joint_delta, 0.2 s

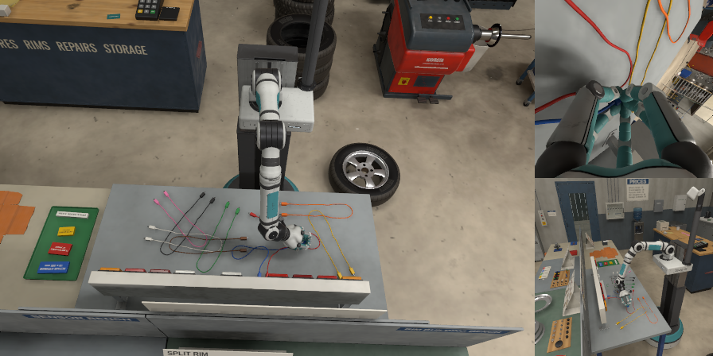R joints -4 71 87 -116 -52 64, 562 217 904, -14 71 -69, 47 66 58, 5, tips 0 -15 145, 6 -6 141, 5 4 139, -4 9 141, -13 4 143. Torso joints 895. Base. Camera 1206 4 2393, -55 1 -84, -3 100 4

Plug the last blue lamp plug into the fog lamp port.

R498479514496496509505t500524484i479511481m486484483r513478479l530499477
